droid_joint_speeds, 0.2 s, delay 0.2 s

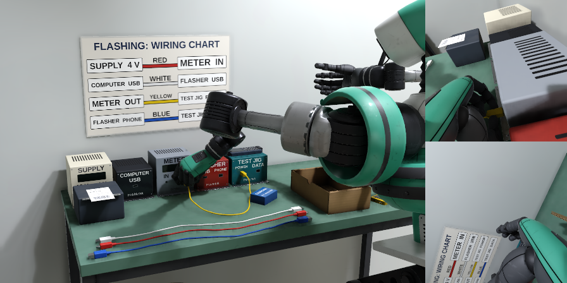R joints 117 47 -86 138 -153 74 17, 501 6 378, 61 79 11, 75 -53 -39, 96, tips 15 -12 123, 21 106 124, 4 106 125, -13 107 122, -28 104 102. L joints 108 38 -117 74 -122 85 -29, 667 360 30, 40 10 -91, 15 -99 -4, 0, tips 12 -37 105, 18 -58 111, 6 -45 63, -10 -43 55, -22 -42 50. Torso joints 173. Base. Camera -684 803 527, 90 -36 -25, -37 -93 0

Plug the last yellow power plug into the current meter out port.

[0.00, 0.01, 0.00, 0.00, 0.00, 0.00, 0.00, 0.00, 0.000, 0.000, 0.000, 0.000, 0.000, 0.000, 0.000, 0.000, 0.000, 0.000, 0.000, 0.000, 0.000, 0.000, 0.000, 0.00, -0.03, 0.01, -0.02, 0.01, 0.01, 0.01, 1.00, 0.000, 0.000, 0.000, 0.000, 0.000, 0.000, 0.000, 0.000, 0.000, 0.000, 0.000, 0.000, 0.000, 0.000, 0.000, 0.000, 0.000, 0.000, 0.00]
